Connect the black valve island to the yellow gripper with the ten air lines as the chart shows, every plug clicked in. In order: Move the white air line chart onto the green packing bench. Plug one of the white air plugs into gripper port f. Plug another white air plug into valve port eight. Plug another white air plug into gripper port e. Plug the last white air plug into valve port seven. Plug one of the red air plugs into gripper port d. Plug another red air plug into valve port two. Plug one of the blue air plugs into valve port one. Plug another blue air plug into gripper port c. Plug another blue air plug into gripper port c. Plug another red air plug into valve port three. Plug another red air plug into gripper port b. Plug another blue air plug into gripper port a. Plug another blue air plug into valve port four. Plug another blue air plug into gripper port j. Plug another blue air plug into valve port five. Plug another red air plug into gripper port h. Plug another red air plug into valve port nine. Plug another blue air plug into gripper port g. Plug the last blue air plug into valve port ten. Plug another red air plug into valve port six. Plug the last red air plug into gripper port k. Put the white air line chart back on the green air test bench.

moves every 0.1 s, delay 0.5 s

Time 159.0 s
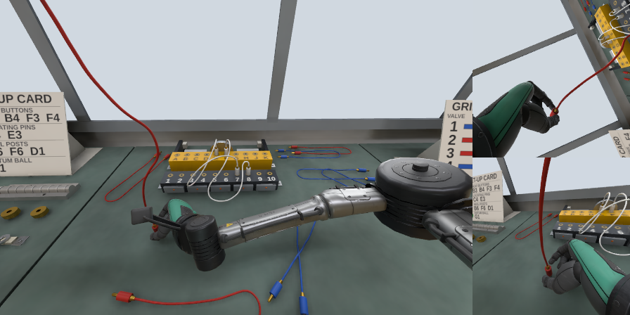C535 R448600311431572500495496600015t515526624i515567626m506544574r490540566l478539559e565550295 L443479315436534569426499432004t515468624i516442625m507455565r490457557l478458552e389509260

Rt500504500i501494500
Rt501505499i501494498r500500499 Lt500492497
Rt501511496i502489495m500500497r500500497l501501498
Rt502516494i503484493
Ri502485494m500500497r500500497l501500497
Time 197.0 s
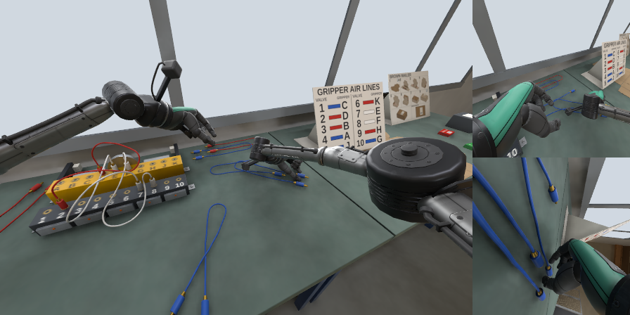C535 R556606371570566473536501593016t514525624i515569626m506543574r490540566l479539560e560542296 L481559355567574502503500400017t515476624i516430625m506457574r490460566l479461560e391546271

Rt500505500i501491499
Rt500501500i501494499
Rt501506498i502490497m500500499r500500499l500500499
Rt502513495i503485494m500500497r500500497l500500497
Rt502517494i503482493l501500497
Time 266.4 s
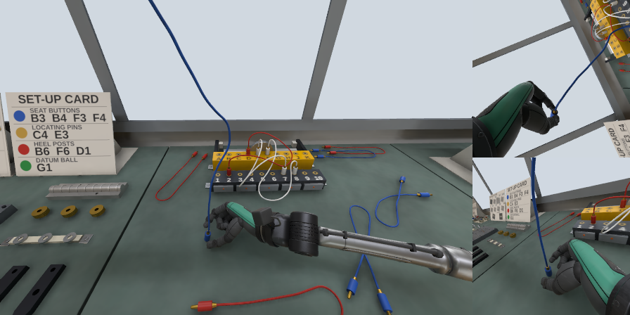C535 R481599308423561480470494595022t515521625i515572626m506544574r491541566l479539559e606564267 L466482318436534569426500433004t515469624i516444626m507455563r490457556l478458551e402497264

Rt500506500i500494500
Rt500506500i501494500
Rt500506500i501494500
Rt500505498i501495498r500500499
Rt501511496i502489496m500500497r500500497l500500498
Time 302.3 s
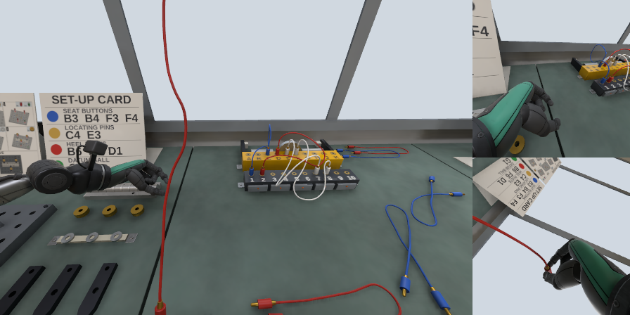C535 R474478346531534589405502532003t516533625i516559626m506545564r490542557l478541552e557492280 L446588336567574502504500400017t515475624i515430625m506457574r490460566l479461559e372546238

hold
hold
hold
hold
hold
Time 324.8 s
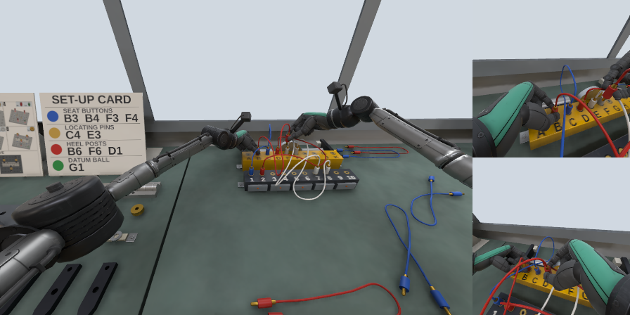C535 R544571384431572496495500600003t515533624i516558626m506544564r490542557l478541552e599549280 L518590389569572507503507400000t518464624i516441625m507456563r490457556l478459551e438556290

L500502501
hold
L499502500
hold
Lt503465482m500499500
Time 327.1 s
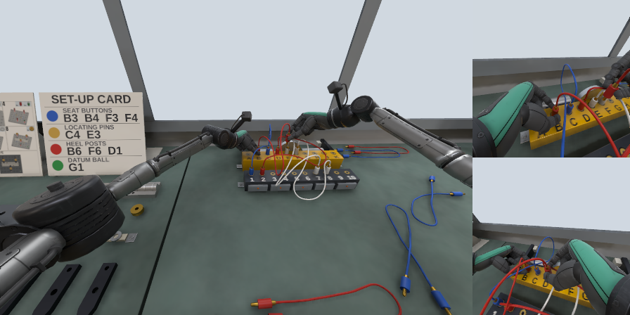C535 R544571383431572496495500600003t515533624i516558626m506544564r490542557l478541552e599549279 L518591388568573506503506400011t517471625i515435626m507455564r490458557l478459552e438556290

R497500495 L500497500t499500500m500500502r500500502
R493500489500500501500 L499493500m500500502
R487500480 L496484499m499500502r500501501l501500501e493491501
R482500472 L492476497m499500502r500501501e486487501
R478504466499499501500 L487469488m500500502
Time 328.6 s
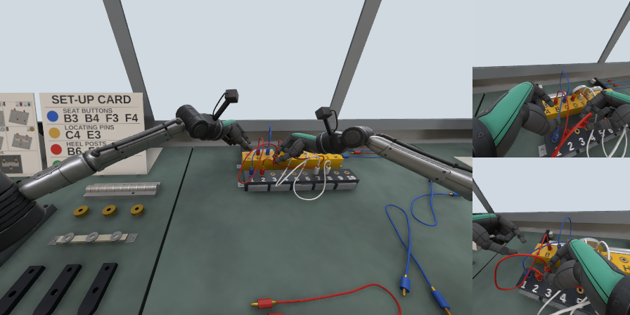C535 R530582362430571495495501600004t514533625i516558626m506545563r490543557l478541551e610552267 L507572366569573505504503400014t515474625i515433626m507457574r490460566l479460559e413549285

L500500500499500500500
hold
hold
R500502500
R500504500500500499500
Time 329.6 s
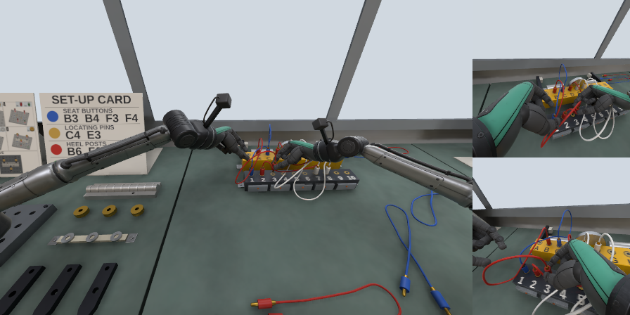C535 R530587362430571495494501600003t515533625i516558626m506545564r490542557l478541552e610553267 L505572356569572502504500400014t515474625i515433626m507457574r490460566l479460559e404550280

Rt501511497i502489497
Rt501512496i502488496m500500499r500501500
Rt501514496i503486495
R500501499t501519494i503481493
R500504499t503529488i505471486m500500501
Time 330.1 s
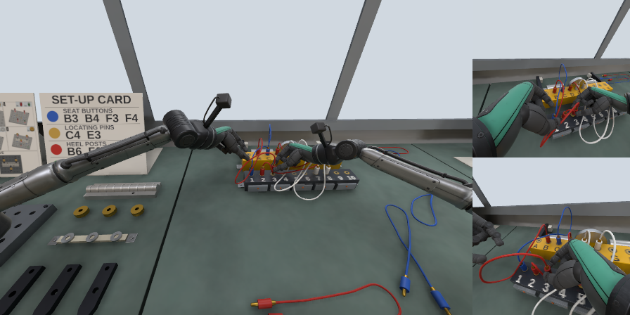C535 R530590362430572495494501600003t515533625i516558626m506545564r490542557l478541552e609554267 L505572356569572502504500400014t515474625i515433626m507457574r490460566l479460559e404550280

R499508500t504536482i507464479
R500511500500500500500t504537482m500500499
R501513499m500500499r500500499l500500499
R501514499
R501515499
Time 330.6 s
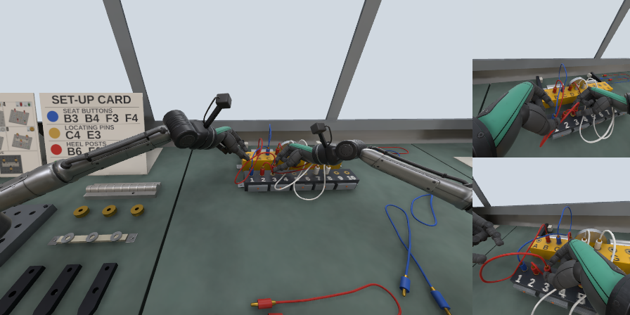C535 R530590362430571495494501600002t516534625i516557626m506545563r490543557l478542552e609554267 L505572356569572502504500400014t515474625i515433626m507457574r490460566l479460559e404550280

R500514500
hold
hold
R501513499
R501513498
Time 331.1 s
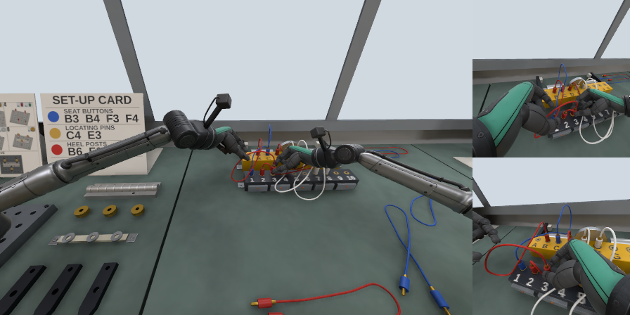C535 R531592363429571497495500600002t518534625i516557626m506545563r490543556l478542551e609556268 L505572357569572502504500400014t515474625i515433626m507457574r490460566l479460559e404550281

R500512497
R498512498
L501500501
R498505499
R499502499
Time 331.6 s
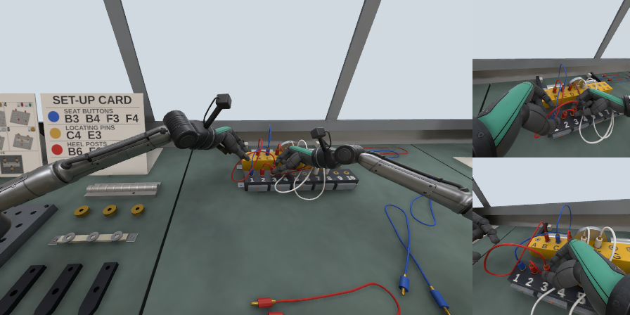C535 R531592363429571497495500600002t519534625i516556625m506545563r490543556l478542551e609556268 L505572357569572502504500400014t515474625i515433626m507457574r490460566l479460559e404550281

R499502499
hold
hold
R499502499t502537482i507465480 L498496500500500505500t500502500i500498500
Rt501527488i505475487m500500502r500499502l500499501 L495492500500500510500
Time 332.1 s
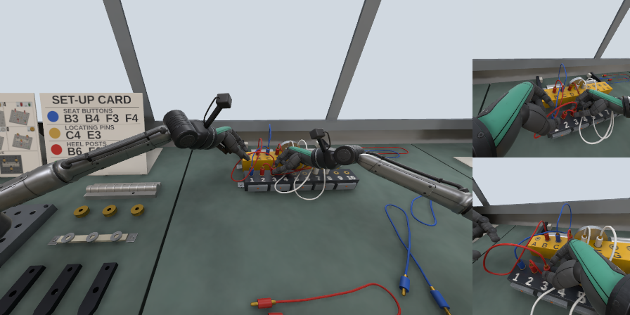C535 R530593363430571496495500600002t518534625i516556625m506545563r490543556l478542551e609556267 L505572356569572502504500400014t515474625i515433626m507457574r490460566l479460559e404550281

Rt498507497i501496497m500499503r500499504l501498506 L491486500499500517500
Rt497493500i499511500m500499509r500497507l501498505 L488482499499501523500
R500500499500500500500t497490500i499513500m500499505r500498508 L490480498500504526500
R501496500t497489500i499513500m500500503l500500502 L495483497500508525500e518469509
R503488500t497491500i499506500m500500502l500500503 L503488495501515522500
R505480500i500501500r500501502 L510492493503521518500
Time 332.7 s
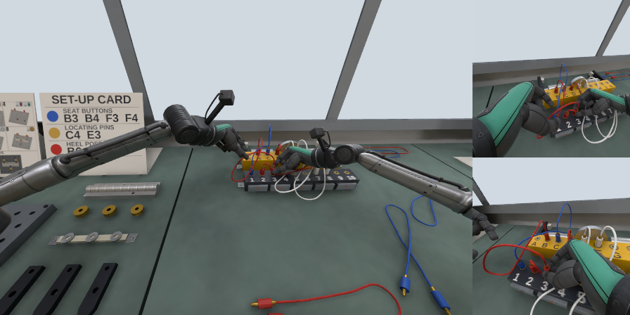C535 R531593362430571496495501600002t518534625i516556626m506545564r490543556l478541551e609556267 L503571356564577503504500400016t515475625i515431626m507457574r490460566l479460559e405548281

R510472500500500498500t499498500m500500502r500500501l500500502e504486499 L515495491503525515500
R513466501500500494500t501502500i500498500m500500502 L517496491504527513500
R515463501500500489500t501503500 L518497490506528512500
R515465500501500484500t501503500m500500502 L518499489507528511500
R514466499501500479500 L518500488508528510500
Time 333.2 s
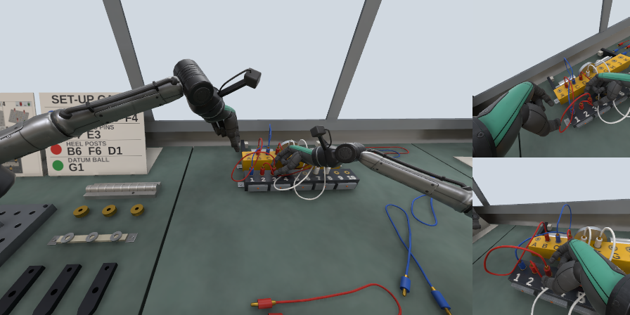C535 R531591362430571496495501600019t515523624i515571625m506544571r490540565l479539557e609555267 L499563355527596498491500400017t515476625i515431626m507457574r490460566l479460559e412533286

R511468496501499476500 L518500488509528510500
R508472488500500476500 L518501488510527509500e507498502
R505479479500500476500 L517501489510527508500e505497501
R501486466501501476500 L515501490511528507500
R498492456501501476500 L513501491512528505500
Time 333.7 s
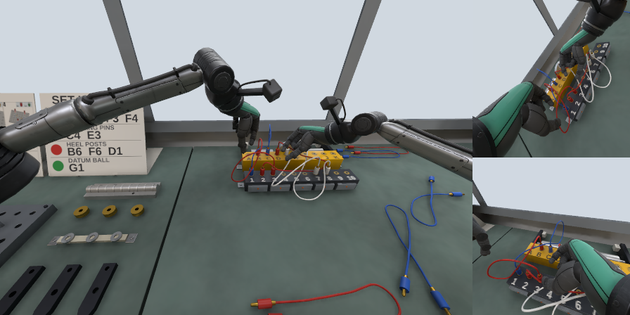C535 R539573363445584497495501600018t515524624i515569625m506544574r490540567l478539559e610545268 L507562350499600502440501420017t515476625i515431626m507457574r490460566l479460559e421531289

R496497448500501476500e504486494 L512502492513527504500
R496499445500501476500 L511502494513527503500
R496501444499501477500 L510503494513528502500
R495503444499501477500 L509504494513528501500
R492504447499500477500e488489513 L509504494513528499500
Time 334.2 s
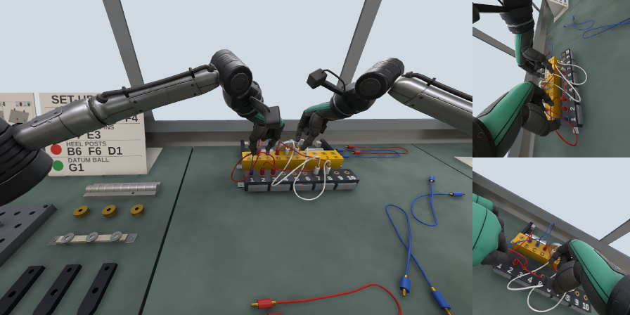C535 R544562351486599499497501600017t515524624i515569625m507544574r490540567l478539559e610536268 L516562345490596525408501461017t515476625i515431626m507457574r490460566l479460559e423531289

R490505450498501477500e482479518 L509504493513528497500
R488506454498501476500e473466521 L510505491513527496500e497512500
R487507461498501476500e463448519 L511505489512527495500e498520499
R486507473498501477500e453440516 L512504487511526494500e502525498
R486508484498502479500e446447514 L513505485510524494500e504523498
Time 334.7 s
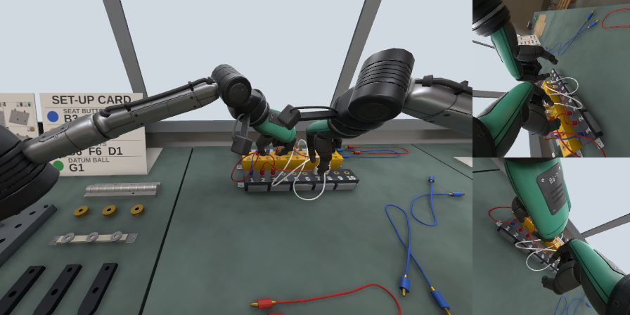C535 R545562323528596501499500600017t515524624i515569625m507544574r490540567l478539559e609531269 L523563342506587549401500511017t515476625i515431626m507457574r490460566l479460559e422537289

R488506493499501484500e453465510 L511503487508518495500
R491505498499501489500e468481507 L508504491505512497500
Re484492503 L505502496502506498500
hold
hold
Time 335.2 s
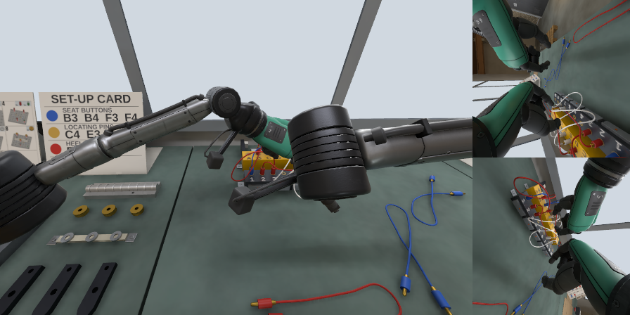C535 R540564303565576499501501600017t515524624i515569625m507544574r490540567l478539559e589506278 L530565336540573556418501557017t515476625i515431626m507457574r490460566l479460559e421548288

hold
hold
hold
hold
L499500500
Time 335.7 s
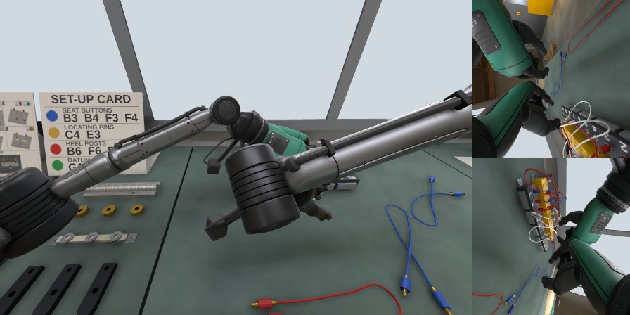C535 R538565302575566497503501600017t515524624i515569625m507544574r490540567l478539559e580501280 L533566333551567553428500569017t515476625i515431626m507457574r490460566l479460559e422551288

hold
hold
hold
B500499500
B500495500
B500488500
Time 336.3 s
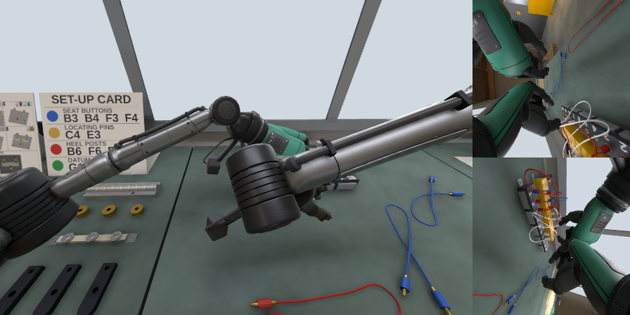C535 R538565302575566497503501600017t515524624i515569625m507544574r490540567l478539559e580501280 L533566333551567553428500569017t515476625i515431626m507457574r490460566l479460559e422551288

B500481500
B500474500
B500468500
B500463500
B500458500
B500453500
B500448500
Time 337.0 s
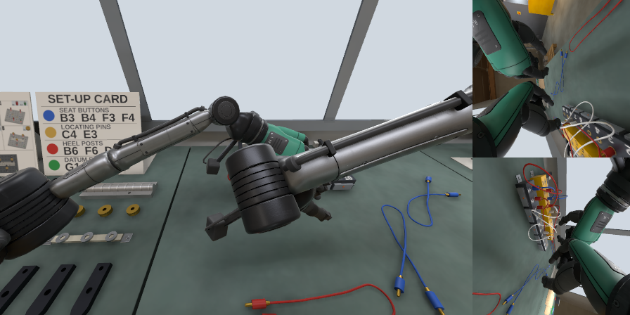C535 R538565302575566497503501600017t515524624i515569625m507544574r490540567l478539559e582501280 L533566333551567553428500569017t515476625i515431626m507457574r490460566l479460559e424551288

B500444500
B500440501
B500438500
B500436500
B500434500
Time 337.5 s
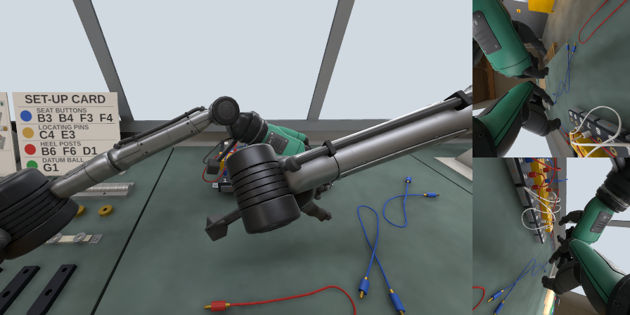C535 R538565302575566497503501600017t515524624i515569625m507544574r490540567l478539559e584501280 L533566333551567553428500569017t515476625i515431626m507457574r490460566l479460559e425551288

B500433500
B499433500
B499434500
B500435500
B500437500
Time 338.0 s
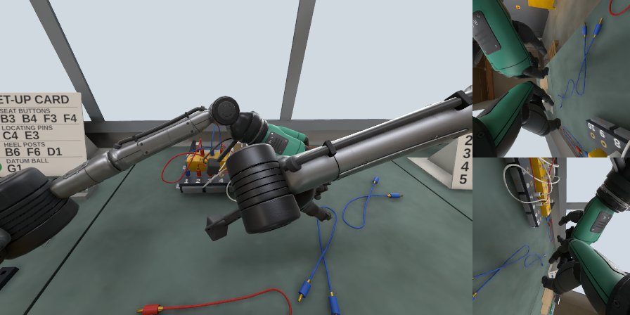C535 R538565302575566497503501600017t515524624i515569625m507544574r490540567l478539559e580501280 L533566333551567553428500569017t515476625i515431626m507457574r490460566l479460559e422551288

B500440500
B500443500
B500446500
B500451500
B500456500
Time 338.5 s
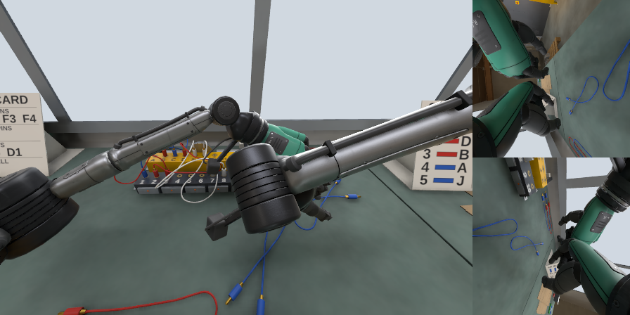C535 R538565302575566497503501600017t515524624i515569625m507544574r490540567l478539559e583501280 L533566333551567553428500569017t515476625i515431626m507457574r490460566l479460559e425551289

B500461500
B500466501
B500472500
B500478500
B500485500
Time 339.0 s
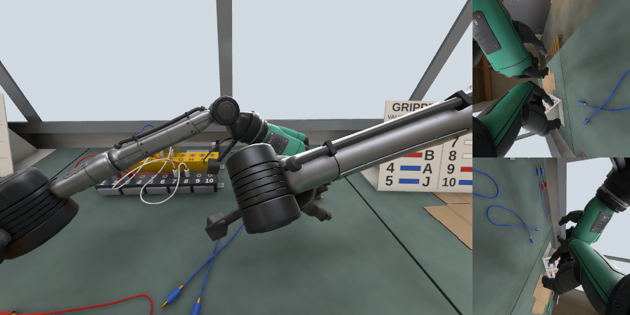C535 R538565302575566497503501600017t515524624i515569625m507544574r490540567l478539559e582501280 L533566333551568553428500569017t515476625i515431626m507457574r490460566l479460559e424551288

B500492500
hold
hold
hold
hold
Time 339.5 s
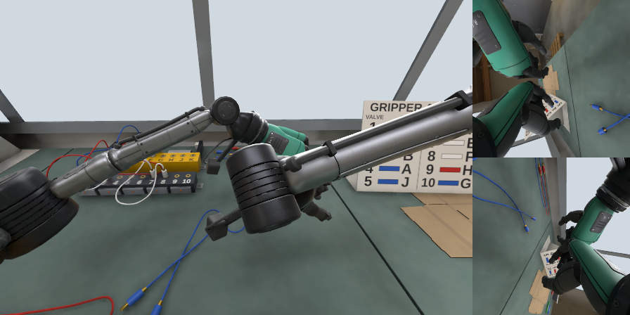C535 R538565302575566497503501600017t515524624i515569625m507544574r490540567l478539559e580501280 L533566333551568553428500569017t515476625i515431626m507457574r490460566l479460559e422551288

hold
R500505505e496496499 L501505506
R499511512e492491498 L501511513
R499517524e487489498 L502517525
R500522534e487498504 L504521536
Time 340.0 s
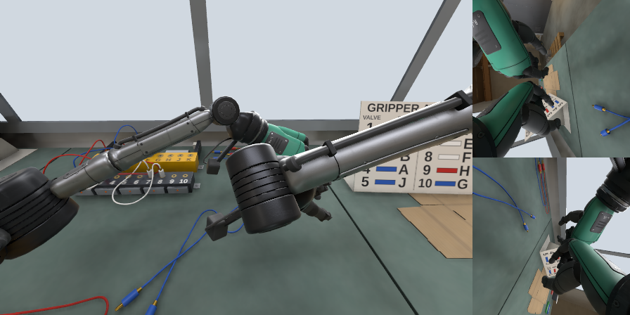C535 R538565302575566497503501600017t515524624i515569625m507544574r490540567l478539559e581501280 L533566333551567553428500569017t515476625i515431626m507457574r490460566l479460559e422551288

R501529538e488509511 L505529541
R501536537501499500500 L505535539501500500500
R501542530 L504541530
R500543520e493530518 L503543521
R499535511 L501534512501500500500
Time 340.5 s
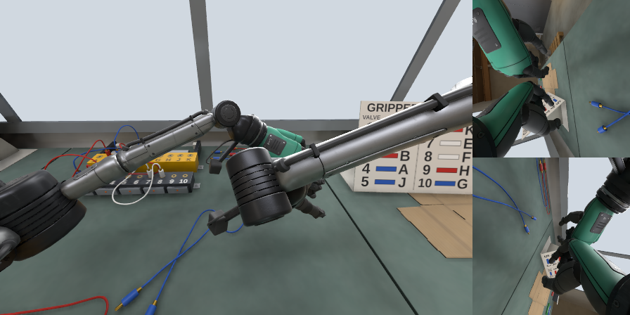C535 R538570310575566497503502600017t515524624i515569625m507544574r490540567l478539559e575498280 L534571341551567553428500569017t515476625i515431626m507457574r490460566l479460559e428554289

R500524505 L500522506
R500511501 L500511502
hold
hold
hold
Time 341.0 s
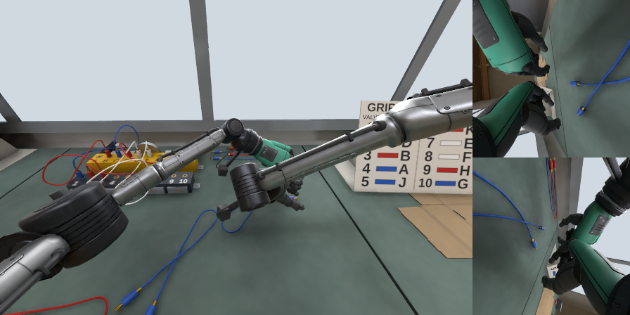C535 R538589324575566497503501600017t515524624i515569625m507544574r490540567l478539559e570508288 L536589357552567553428500570017t515476625i515431626m507457574r490460566l479460559e440559289

hold
R500500500
hold
R501500500 L501499499
hold
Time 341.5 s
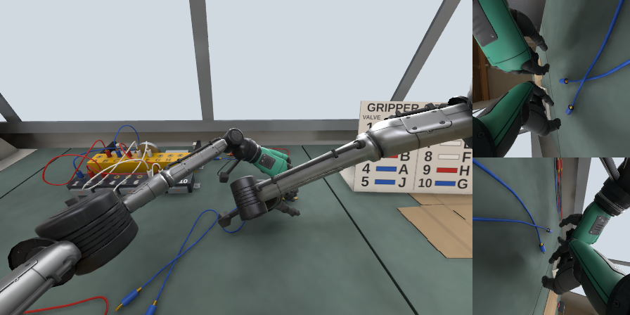C535 R538595326575566498502501600017t515524624i515569625m507544574r490540567l478539559e569512290 L536596359552567554428500570017t515476625i515431626m507457574r490460566l479460559e443562288

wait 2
R502504501 L501508502500502500500
R503508502500499500500 L502518503500503500500
R503507502 L502522502500503500500
L501520501e508500500
L500515501e505497500
L500510500e504499500
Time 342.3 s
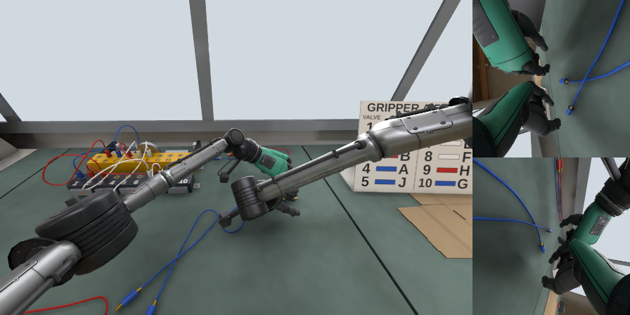C535 R538596326575566498502501600017t515524624i515569625m507544574r490540567l478539559e570513290 L536597359552567553429499570017t515476625i515431626m507457574r490460566l479460559e444562288

L500506499e502501500
L500502500e501501501
hold
hold
Lt501495500i500503500
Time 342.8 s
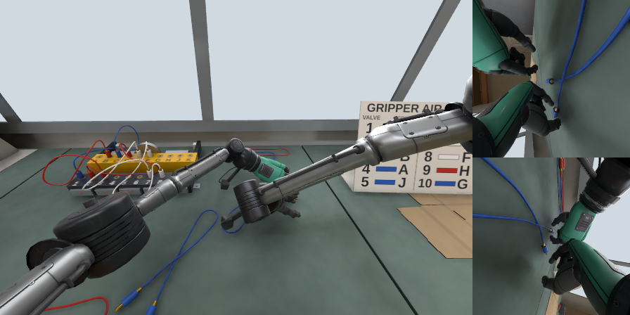C535 R539598327575566498502501600017t515524624i515569625m507544574r490540567l478539559e570514290 L537606360553567552431499572017t515476625i515431626m507457574r490460566l479460559e448563288

Lt501493500i500505500
Li500506500
L500500500t501494500i501507500
Lt501494500i501507500
Lt501494500i501507500
Lt500494499i501508499
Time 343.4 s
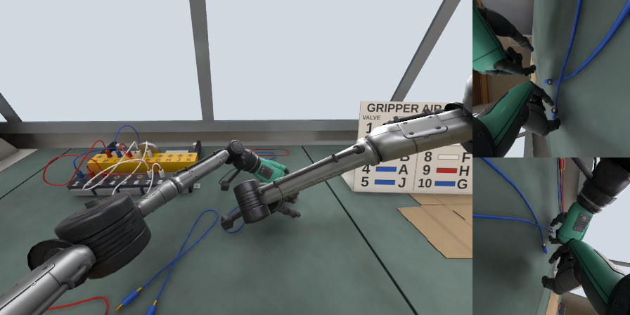C535 R539598327575566498502501600017t515524624i515569625m507544574r490540567l478539559e570514290 L537606360554567552431500572013t514473625i515432626m507457574r490460566l479460559e449563288

Lt501497499i501505499
Lt501491497i502511496m500500499r500500499l500500499
Lt502485495i503516494m500500497r500500497l500500497
Lt502483494i503518493
Lm500500497r500500497
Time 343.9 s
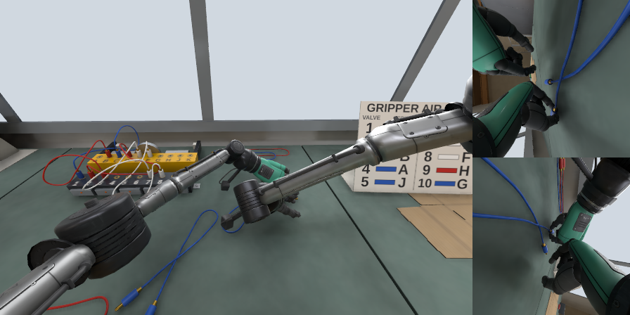C535 R539598327575566498502501600017t515524624i515569625m507544574r490540567l478539559e570514290 L537606360554567552431500572003t515466625i515439627m507457574r490460566l479460559e448563288

Lm500500497r500500497l501499498
Lm500500497l501499498
Lm500500497r500500497l500499498
hold
Lm500500497r500499497l500500498
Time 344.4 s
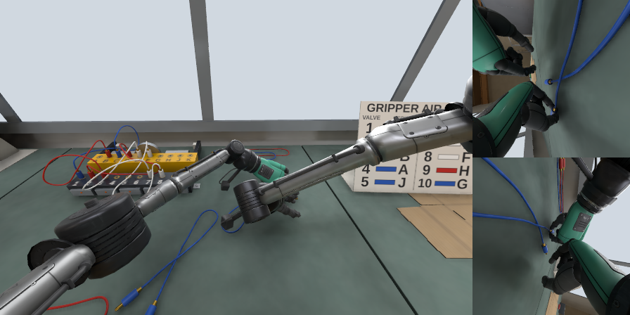C535 R539598327575566498502501600017t515524624i515569625m507544574r490540567l478539559e570514290 L537606360554567552431500572001t515465624i516441626m507457571r490460563l479460556e448563288

hold
Lm500500497r500499498l500499498
hold
hold
L498490502m500499499r499499499l500500499
R500500502 L495480505e496487505
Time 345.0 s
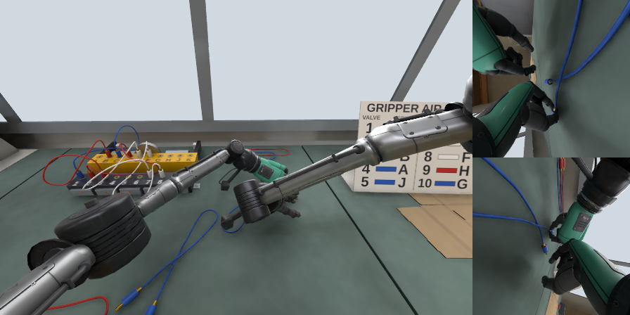C535 R539598327575566498502501600017t515524624i515569625m507544574r490540567l478539559e570514290 L537606360554567552431500572001t515465624i516441626m507456566r490459558l479459553e448563288

R500501510 L487477514t501486496i503515495m500499499r500499499e501481506
R500504518 L478483523t501491497i502510497r500498499e510479505
R500506522 L480491521500501500500t500492498i501509498r500499500e515482503
R500506521 L486495515m500500501e517486502
R500504520500500500500 L490497513i501509497r500500501l501500501
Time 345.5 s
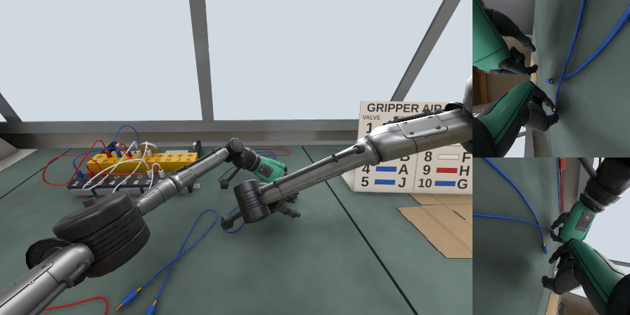C535 R539598327575566498502501600017t515524624i515569625m507544574r490540567l478539559e570514290 L536603361553567552431499572002t515465624i516441626m507456563r490458556l478458551e447560289

R500505518e500512504 L491497510e536484494
R500510513e502518505 L496499503t501490497i501510497e523491495
R501514508 Le507497498
R500513504 Lt501491497i501508497
R500510501
